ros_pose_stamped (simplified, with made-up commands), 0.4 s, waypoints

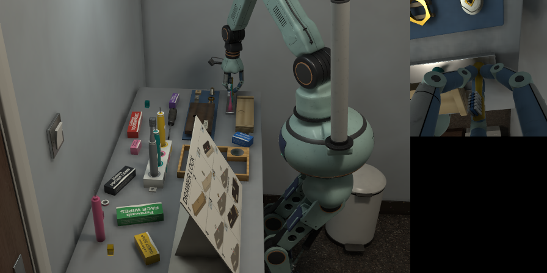R 270 -356 40, 0 1 -100, -62 -78 0, 6, tips 0 -10 146, 10 5 147, -10 5 147. Base. Camera 226 1716 1099, 6 -84 -53, -100 -8 0
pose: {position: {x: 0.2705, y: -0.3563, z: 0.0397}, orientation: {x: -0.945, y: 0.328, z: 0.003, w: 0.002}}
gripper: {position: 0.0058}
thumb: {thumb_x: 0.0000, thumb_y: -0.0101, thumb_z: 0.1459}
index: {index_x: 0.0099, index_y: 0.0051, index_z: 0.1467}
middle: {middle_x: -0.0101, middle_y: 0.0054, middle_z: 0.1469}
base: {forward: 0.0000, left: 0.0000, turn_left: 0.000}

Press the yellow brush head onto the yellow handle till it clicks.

pose: {position: {x: 0.2705, y: -0.3564, z: 0.0417}, orientation: {x: -0.945, y: 0.328, z: 0.003, w: 0.002}}
gripper: {position: 0.0000}
thumb: {thumb_x: 0.0000, thumb_y: 0.0012, thumb_z: 0.1396}
index: {index_x: -0.0072, index_y: -0.0047, index_z: 0.1353}
middle: {middle_x: 0.0074, middle_y: -0.0048, middle_z: 0.1353}
